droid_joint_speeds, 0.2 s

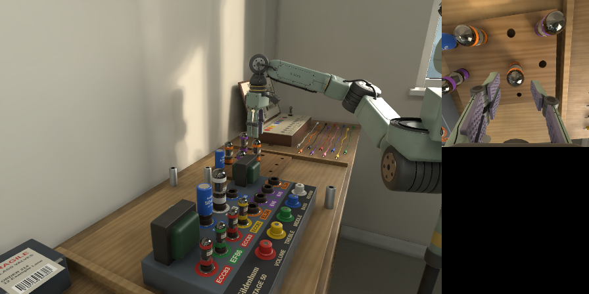R joints 71 106 -74 86 -74 106 -153, 704 -232 149, 0 0 -100, -13 -99 0, 48. Torso joints 607. Base. Camera 339 727 432, 45 -83 -32, -88 -47 -1

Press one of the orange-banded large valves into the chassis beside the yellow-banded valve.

[0.05, -0.09, -0.05, 0.12, -0.06, -0.08, 0.03, 0.60, 0.000, 0.000, 0.000, 0.00]
